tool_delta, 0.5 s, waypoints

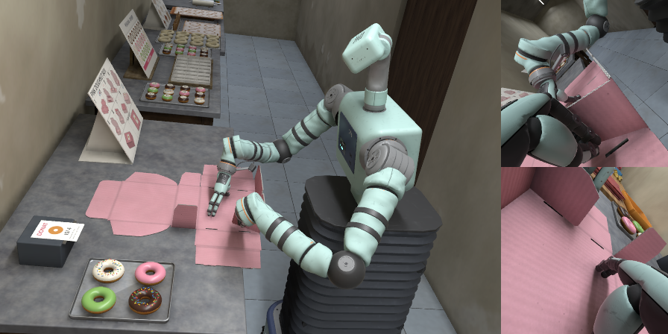R 10 878 1348, -1 100 -1, -33 -1 -94, 81, tips 12 -31 88, 17 110 90, 4 111 90. L 83 835 1208, -3 96 26, 17 27 -95, 0, tips 11 -34 103, 19 -40 105, 3 -41 104. Base. Camera 1676, 6 47 88, 99 -13 0

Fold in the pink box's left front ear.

R501496512507501499500t503500500i500501500m503472510 L495458480497502504500t501497499i500498500m500500500 B500500500
